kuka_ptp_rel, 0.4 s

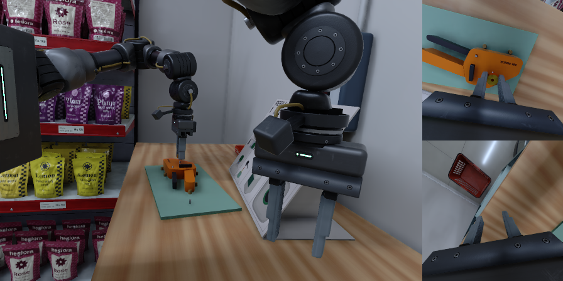R joints 114 4 -120 67 -73 33 93, 619 -111 116, 0 0 -100, -86 51 0, 42. L joints 127 60 -128 121 -76 12 165, 424 419 70, 0 0 -100, -32 95 0, 23. Torso joints 624. Base. Camera 503 -383 281, 2 98 -19, 100 -1 7

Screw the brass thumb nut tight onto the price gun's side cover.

R: PTP_REL {A1 0.00, A2 -0.04, A3 -0.01, A4 -0.05, A5 -0.01, A6 0.02, A7 -0.01}
L: PTP_REL {A1 -0.28, A2 0.08, A3 -0.03, A4 -0.12, A5 0.14, A6 -0.19, A7 0.17}
L: GRIP(19.5)
